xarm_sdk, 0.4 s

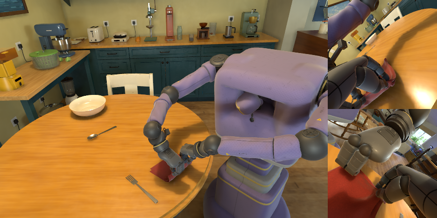R 586 -116 53, 0 0 -100, -8 100 0, 0, tips 17 33 106, 26 43 106, 7 43 106. L 499 -121 53, 2 -15 -99, -7 99 -15, 0, tips 16 -34 106, 26 -44 107, 7 -44 107. Camera 1027 314 699, -59 -64 -49, -72 69 -4
right.set_servo_cartesian([585.8, -115.7, 53.5, -179.8, -0.3, -175.3])
right.set_gripper_position(0)
right.move_thumb(17.3, 32.5, 105.6)
right.move_index(26.3, 43.1, 106.2)
right.move_middle(7.2, 43.1, 106.2)
left.set_servo_cartesian([499.4, -121.3, 52.6, -171.4, 0.6, -175.7])
left.set_gripper_position(0)
left.move_thumb(15.7, -33.6, 105.9)
left.move_index(26.3, -44.0, 106.6)
left.move_middle(7.2, -44.1, 106.6)

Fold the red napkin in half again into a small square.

right.set_servo_cartesian([585.7, -80.0, 25.6, -179.8, -0.2, -175.3])
right.set_gripper_position(3)
right.move_thumb(21.5, 67.9, 85.0)
right.move_index(26.3, 21.2, 90.4)
right.move_middle(7.2, 30.2, 99.4)
left.set_servo_cartesian([499.7, -86.0, 24.7, -179.4, 0.5, -175.8])
left.move_thumb(21.6, -70.2, 84.0)
left.move_index(26.3, -21.1, 90.7)
left.move_middle(7.2, -30.1, 98.6)
